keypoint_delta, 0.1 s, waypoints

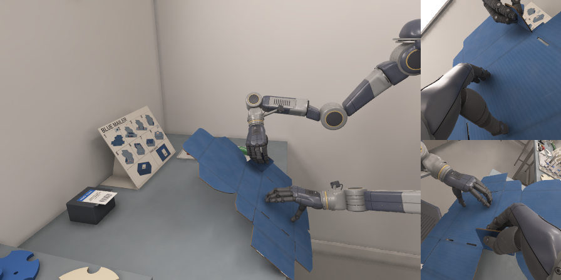R 201 439 949, 24 97 -4, -28 3 -96, 0, tips 16 40 124, 21 52 126, 4 51 124, -12 49 122, -28 49 109. L 231 550 795, -65 74 18, 71 67 -20, 96, tips 15 12 122, 21 -106 124, 4 -106 125, -13 -107 122, -28 -104 102. Base. Camera 1388, -1 35 94, 100 3 0

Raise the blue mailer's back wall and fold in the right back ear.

R515538500456507508456506508t504533483i497478489m501493496r500495497l501498500 L457497511568508481544571484t503495501i500500500m500502501 B501500500
